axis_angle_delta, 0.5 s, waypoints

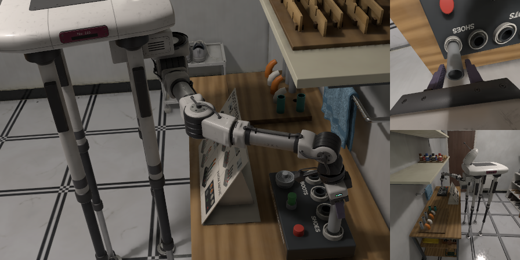R 582 -609 165, 24 -5 -97, 21 98 0, 47. Base. Camera 47 -1393 1091, 15 80 -58, 97 -23 -7

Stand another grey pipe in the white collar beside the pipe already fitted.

position: 0.1 0.4 4.7; rotation: 0.54 0.37 0.76 0.3
